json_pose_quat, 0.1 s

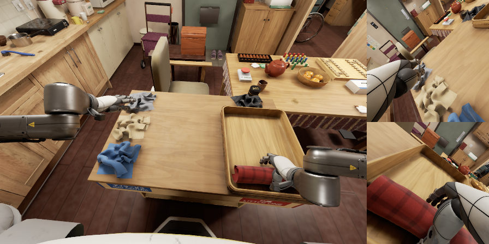R 373 -323 30, 0 0 -100, 100 -4 0, 91, tips 10 -3 133, 25 104 136, 7 105 135, -11 105 132. L 500 289 173, 1 0 -100, -97 26 -1, 39, tips 30 -105 101, 29 -155 105, 5 -166 110, -19 -156 105. Base. Camera 130 5 638, 63 4 -77, 7 -100 0
{"right": {"position": [0.373, -0.323, 0.030], "rotation": [0.000, 0.720, 0.694, -0.002], "gripper": 0.091, "thumb": [0.010, -0.003, 0.133], "index": [0.025, 0.104, 0.136], "middle": [0.007, 0.105, 0.135], "ring": [-0.011, 0.105, 0.132]}, "left": {"position": [0.500, 0.289, 0.173], "rotation": [0.003, -0.608, 0.794, -0.002], "gripper": 0.039, "thumb": [0.030, -0.105, 0.101], "index": [0.029, -0.155, 0.105], "middle": [0.005, -0.166, 0.110], "ring": [-0.019, -0.156, 0.105]}, "base": [0.000, 0.000, 0.000]}

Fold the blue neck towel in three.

{"right": {"position": [0.372, -0.322, 0.038], "thumb": [0.010, -0.003, 0.134], "ring": [-0.011, 0.105, 0.131]}, "left": {"rotation": [0.002, -0.608, 0.794, -0.003], "gripper": 0.040, "thumb": [0.030, -0.104, 0.101]}}
